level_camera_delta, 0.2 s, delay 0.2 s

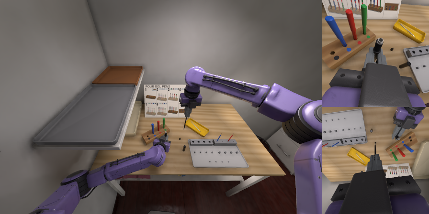R 141 405 413, 1 100 0, -100 1 -8, 0. L 32 621 410, 27 50 83, 95 0 -31, 11. Base. Camera 1492, 0 65 76, 100 0 0

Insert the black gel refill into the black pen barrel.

R395507495500500501499 L500500500500500500489 B500500500
